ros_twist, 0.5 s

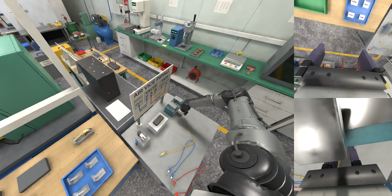R 323 -620 903, 15 0 -99, 0 -100 0, 32. L 404 331 1397, 0 0 -100, 0 -100 0, 94. Base. Camera 213 -56 1717, 44 -47 -77, -73 -69 0

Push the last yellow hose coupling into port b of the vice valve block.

right_twist: {linear: {x: -0.074, y: 0.067, z: 0.037}, angular: {x: 0.01, y: -0.01, z: 0.16}}
right_gripper: {position: 0.032}
left_twist: {linear: {x: 0.000, y: 0.000, z: 0.000}, angular: {x: 0.00, y: 0.00, z: 0.00}}
left_gripper: {position: 0.094}
cmd_vel: {linear: {x: 0.000, y: 0.000}, angular: {z: 0.000}}
